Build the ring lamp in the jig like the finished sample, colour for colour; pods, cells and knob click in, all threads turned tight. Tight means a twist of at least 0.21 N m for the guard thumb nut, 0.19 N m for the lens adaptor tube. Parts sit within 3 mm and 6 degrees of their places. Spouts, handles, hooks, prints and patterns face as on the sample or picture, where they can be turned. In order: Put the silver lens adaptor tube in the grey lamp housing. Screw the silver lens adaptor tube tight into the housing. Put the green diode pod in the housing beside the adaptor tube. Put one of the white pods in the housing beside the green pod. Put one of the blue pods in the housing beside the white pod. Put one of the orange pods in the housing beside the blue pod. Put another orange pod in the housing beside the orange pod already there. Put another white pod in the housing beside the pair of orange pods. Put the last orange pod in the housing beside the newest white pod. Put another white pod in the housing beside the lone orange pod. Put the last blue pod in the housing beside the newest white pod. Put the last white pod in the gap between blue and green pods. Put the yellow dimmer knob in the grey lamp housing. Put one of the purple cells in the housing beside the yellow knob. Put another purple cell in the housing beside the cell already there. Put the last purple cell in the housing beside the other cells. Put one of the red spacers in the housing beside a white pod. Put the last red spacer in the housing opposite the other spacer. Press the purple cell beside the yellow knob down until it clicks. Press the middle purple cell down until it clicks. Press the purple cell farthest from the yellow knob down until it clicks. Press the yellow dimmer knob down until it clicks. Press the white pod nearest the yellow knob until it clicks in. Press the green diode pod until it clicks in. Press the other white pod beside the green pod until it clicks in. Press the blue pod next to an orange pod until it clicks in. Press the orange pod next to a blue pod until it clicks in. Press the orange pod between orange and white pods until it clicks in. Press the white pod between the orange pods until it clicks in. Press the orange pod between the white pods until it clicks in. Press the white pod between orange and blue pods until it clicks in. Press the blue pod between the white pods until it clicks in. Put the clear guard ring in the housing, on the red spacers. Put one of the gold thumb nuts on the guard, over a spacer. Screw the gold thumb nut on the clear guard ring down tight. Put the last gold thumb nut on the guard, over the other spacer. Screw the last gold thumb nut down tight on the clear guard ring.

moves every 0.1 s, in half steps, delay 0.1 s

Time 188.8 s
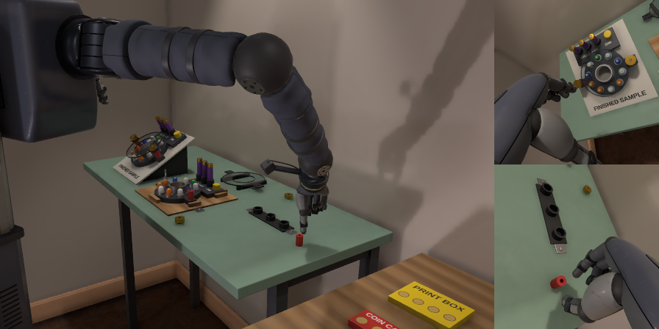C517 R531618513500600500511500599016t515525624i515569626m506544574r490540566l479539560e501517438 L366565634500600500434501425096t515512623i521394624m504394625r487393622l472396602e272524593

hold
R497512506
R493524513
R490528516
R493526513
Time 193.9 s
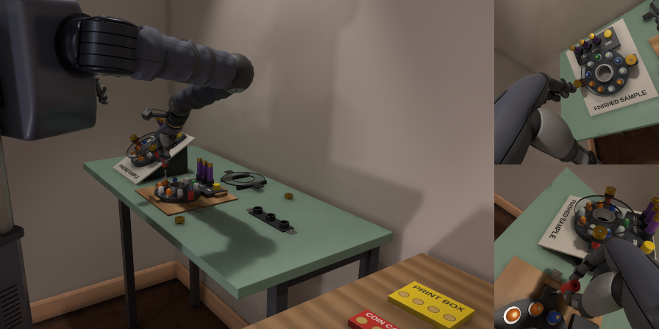C517 R429608616500600500445500583005t516532624i517558626m507545563r490543556l478542551e488530537 L366565634500600500434500425096t515512623i521394624m504394625r487393622l472396602e272524593

hold
hold
hold
R501506501
R501512501
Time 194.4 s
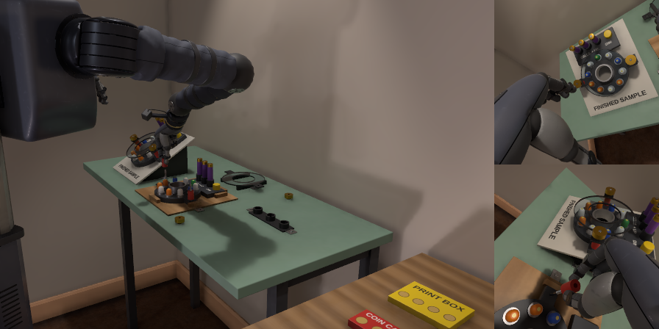C517 R429608616500600500445500583005t516532624i517558626m507545563r490543556l478542551e488531537 L366565634500600500434501425096t515512623i521394624m504394625r487393622l472396602e272524593

R501512501
R500508500
R500508500
R500510500
R501518499
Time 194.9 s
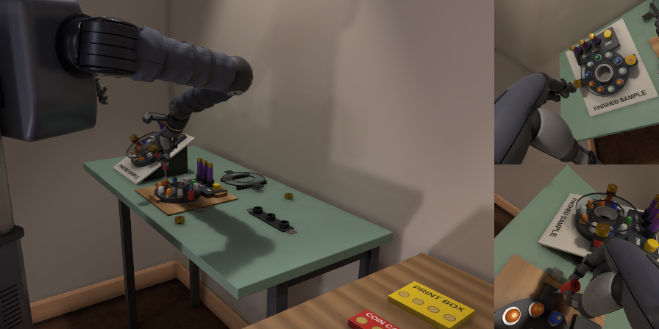C517 R429611617500600500445500583005t516532624i517558626m507545563r490543556l478542551e487532537 L366565634500600500434501425096t515512623i521394624m504394625r487393622l472396602e272524593

R500526497
R499530499t502514495
R500530500
R500532500
R500528500
